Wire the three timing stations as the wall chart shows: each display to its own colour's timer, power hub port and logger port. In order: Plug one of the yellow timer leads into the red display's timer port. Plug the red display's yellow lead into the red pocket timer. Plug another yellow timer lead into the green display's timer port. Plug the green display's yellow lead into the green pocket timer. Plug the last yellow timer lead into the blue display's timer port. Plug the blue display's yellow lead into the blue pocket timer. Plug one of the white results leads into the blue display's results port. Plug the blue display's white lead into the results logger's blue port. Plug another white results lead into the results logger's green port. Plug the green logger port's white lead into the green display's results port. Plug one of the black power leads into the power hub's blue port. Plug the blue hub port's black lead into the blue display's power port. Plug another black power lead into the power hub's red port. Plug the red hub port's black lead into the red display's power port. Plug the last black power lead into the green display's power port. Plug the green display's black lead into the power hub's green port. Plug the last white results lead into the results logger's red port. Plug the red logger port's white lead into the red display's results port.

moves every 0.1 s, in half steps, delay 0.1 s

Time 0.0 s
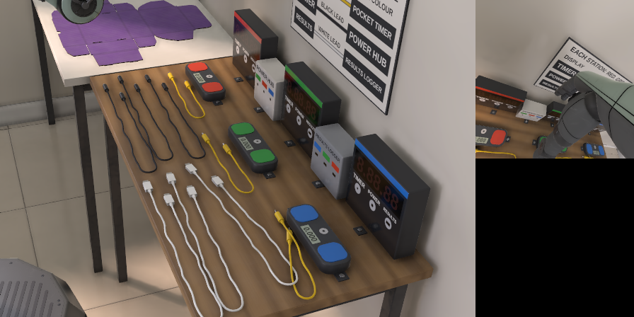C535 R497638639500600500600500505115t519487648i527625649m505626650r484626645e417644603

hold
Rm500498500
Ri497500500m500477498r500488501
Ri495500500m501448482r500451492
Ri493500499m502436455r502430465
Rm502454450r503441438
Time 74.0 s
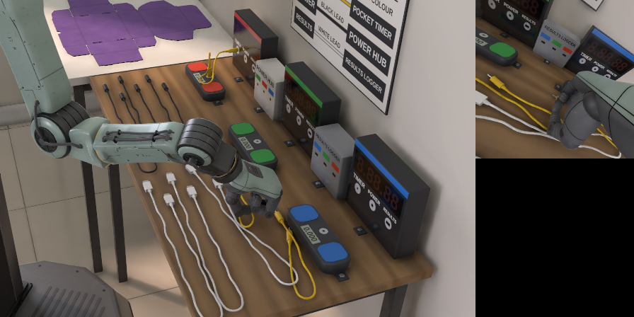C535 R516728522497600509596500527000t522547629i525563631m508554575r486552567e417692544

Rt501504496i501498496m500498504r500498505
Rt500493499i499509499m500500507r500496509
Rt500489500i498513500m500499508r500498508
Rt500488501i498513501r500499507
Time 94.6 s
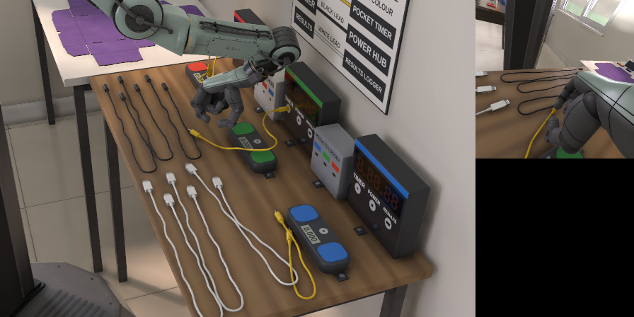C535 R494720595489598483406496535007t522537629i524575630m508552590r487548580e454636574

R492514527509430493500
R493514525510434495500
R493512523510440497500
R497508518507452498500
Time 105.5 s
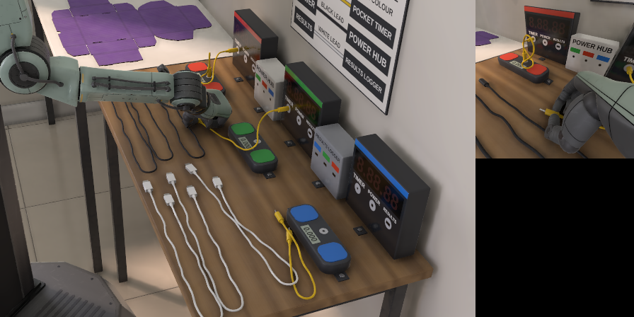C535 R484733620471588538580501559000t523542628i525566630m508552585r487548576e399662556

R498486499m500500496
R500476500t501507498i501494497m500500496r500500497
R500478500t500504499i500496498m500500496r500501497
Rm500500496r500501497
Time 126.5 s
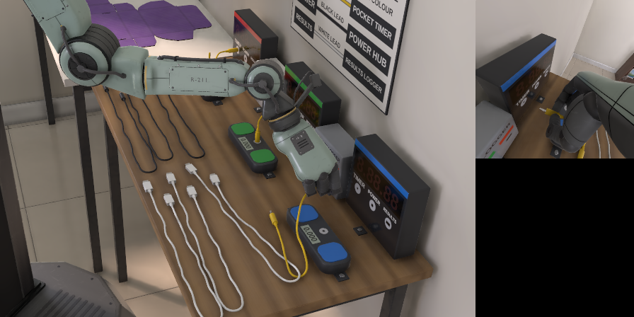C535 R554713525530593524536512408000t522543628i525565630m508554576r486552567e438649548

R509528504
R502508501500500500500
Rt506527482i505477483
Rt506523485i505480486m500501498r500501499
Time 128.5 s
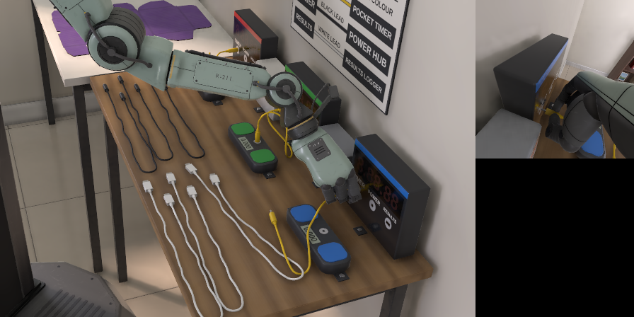C535 R565719528536592514535500406000t523543628i525566631m508554575r486552568e447644551

R521494508
R522494508500498500500
R526494510
R528494511t505526483i506475481
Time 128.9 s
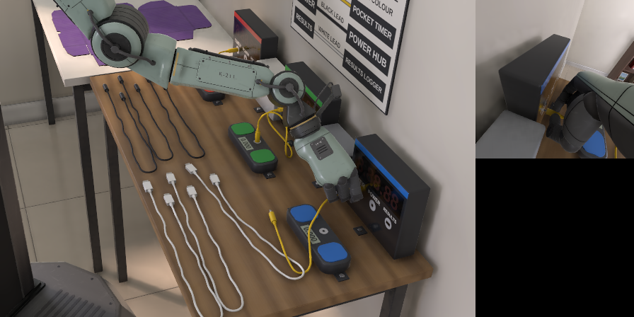C535 R566719529535593514536500407000t521543628i525566631m508554575r486552568e450642551

hold
hold
R522496508
hold
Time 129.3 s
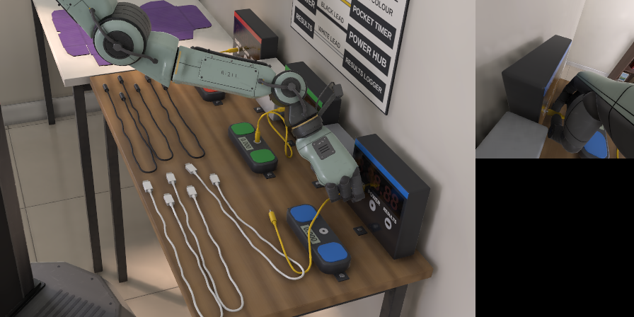C535 R567719529535592514536500407000t518544628i525566631m508554575r486552568e451642551

Rt506523486i505478484
R515496506t503510495i502490494
R507496505t500499500i500499500
R496496500497502503500i500501500
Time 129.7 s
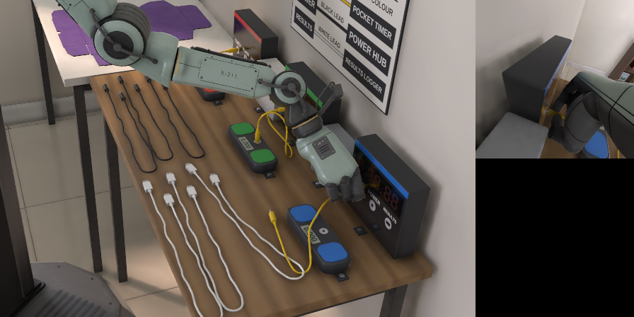C535 R567718529536592514536500407000t518543627i525566631m508554575r486552568e450642551

R483498494495502507500t501499500
R474500490496502509500t501500500
R469498486497504507500t500498500i500502500
R479500488498504506500t501494500i499507499m500499503r500499502
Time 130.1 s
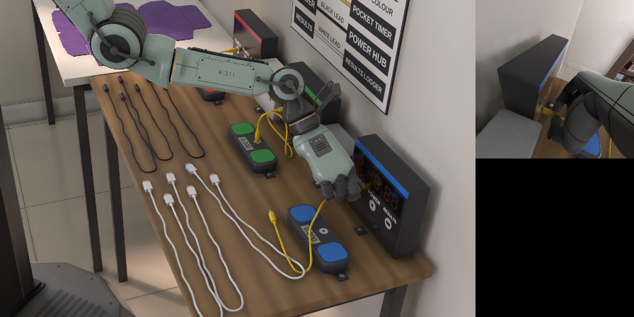C535 R562718527532594510534499406000t519542628i525568631m508554575r486552568e446645551

Rt502493500i499509499m500499507r500499506
Rt503496501i499506500m500500507r500497508
Rt502500501m500500507r500498508
R499500502t502502501i501497501m500500508r500499507
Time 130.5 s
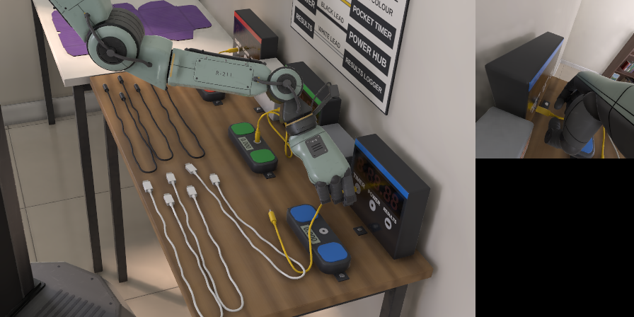C535 R561718526530595510533499406009t521536629i523576631m508553583r486549576e446645551

Rt501505500i501495500r500500504
R499500502i501495500
Ri500494500
Ri500495500
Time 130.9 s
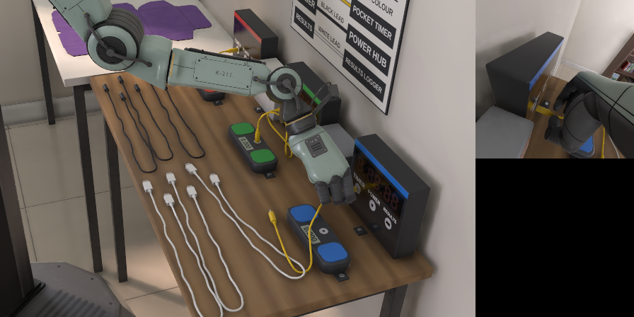C535 R561718527530595510533499406002t522541629i525570631m508553589r486549580e446645551

Rt500502500i500494500
Rt500503500i501494499
Rt500504500
Rt500504500
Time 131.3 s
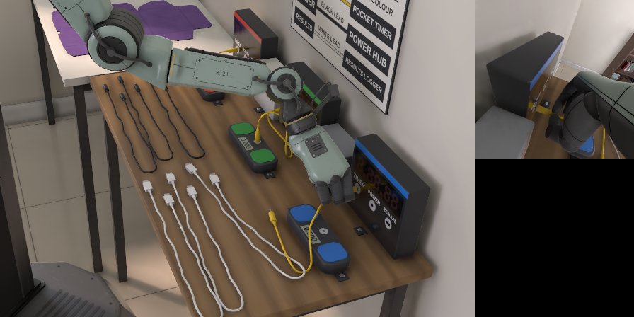C535 R561718527530595510533499406000t522543629i525563631m508553589r486549580e446645551

Rt500504500i499500500
Rt500502499i500498499
Rt501502498i501496498m500500498r500500498
R502500501t501503498i501495498m500500496r500500496
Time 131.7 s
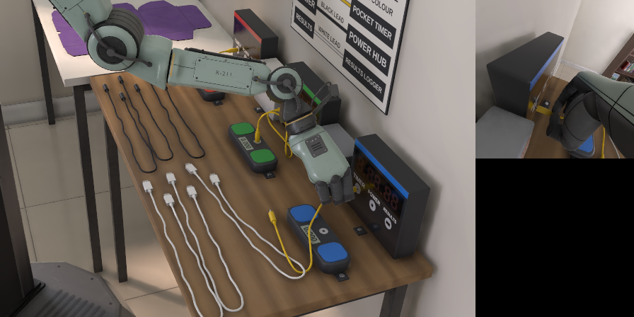C535 R561718527530595510533499406000t522545629i525563631m508553589r486549579e446645551

R509498505500504500500t501504498i501495498
R515496512500508500500t501505497i501495497m500500496r500500496
R518494515500510500500t501506497i501494496m500500496r500500497
R522490517501510498500i501493496m500500496r500501497
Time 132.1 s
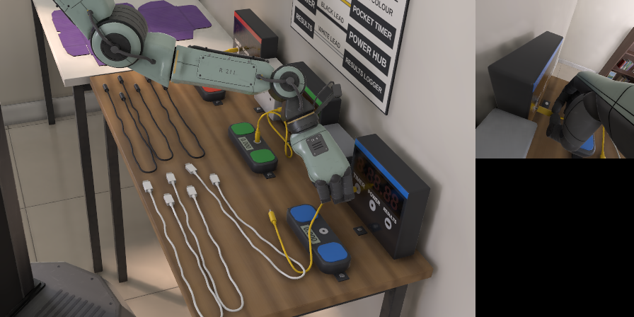C535 R562718527530595508527500404000t522545628i525564631m508553583r486549574e449642552

R524490515501508498500
R522494515t502507497i502491496m500500497r500501497
hold
R519494511499500497500t502508496i502490494m500500497r500501497
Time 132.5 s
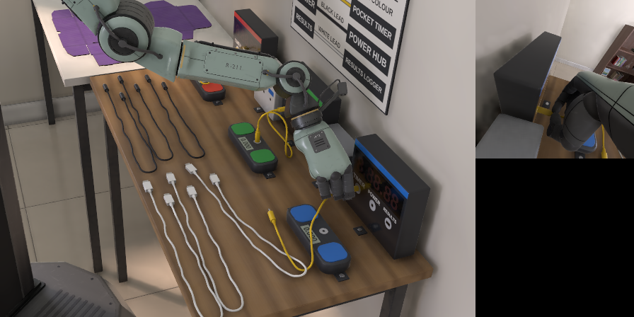C535 R562718528530595507523500403000t522546628i525564632m508553580r486550571e452641553

R519494511
Rt502508496i502489494m500501497r500501498
R517496511501496498500t502507496i502490494m500501499
R512496507501494498500t501501499i500497497m500500503r500499503
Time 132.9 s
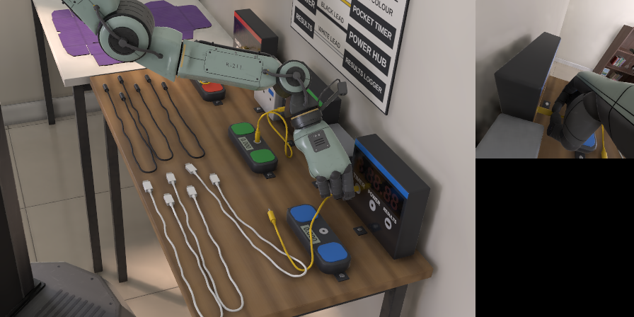C535 R562718528531595507523499403000t522546628i525565632m508554577r486551568e452641553

R506496500501490498500t501493500i499508498m500500507r500497508
R500492496500486500500t501489502i499512499m500500508r500498510
R489488489499482502500t500498502i500502500m500500505
R472488483498478506500t500500501i500501501r500500504
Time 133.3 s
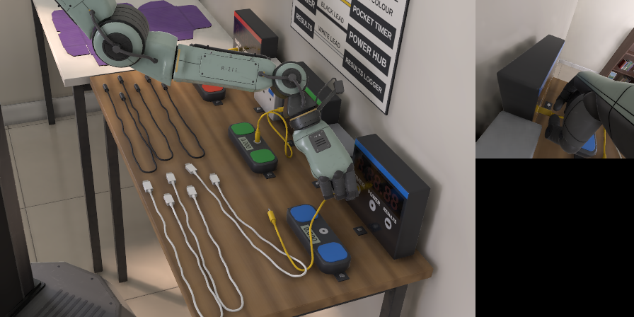C535 R562716528530595510533499406006t523539629i524574631m508553585r486548578e447645552

R464486482495470509500t500498500i500502500m500499505
R464488487493460514500i499505500
R467492492489452517500
R466492494485450516500
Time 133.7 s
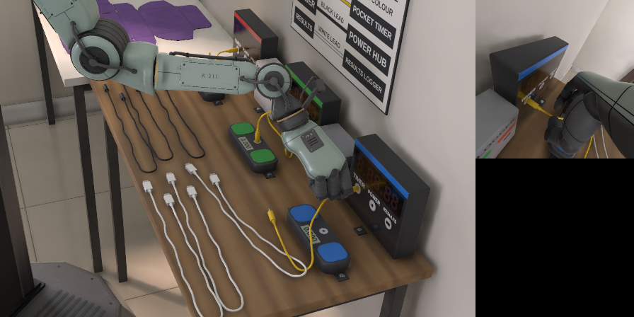C535 R553714525517598511559499420008t523537629i524576631m508552590r486548580e437650549

R462494494485448516500
R462492494484446515500
R462492494481444512500
R461496496481444510500
